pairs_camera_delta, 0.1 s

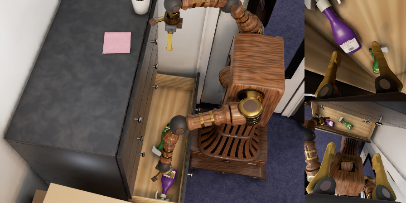R 85 -287 1548, 2 50 87, 17 -86 49, 100. L 73 405 1985, 4 35 94, -87 -45 21, 85. Camera 2047, -1 -50 -87

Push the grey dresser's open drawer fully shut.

R: position x=+0 y=+0 z=+0 rotation rx=-0.1 ry=-0.1 rz=+0.1 | L: position x=+15 y=-35 z=-48 rotation rx=+0.0 ry=-2.2 rz=+0.8 grip=-5
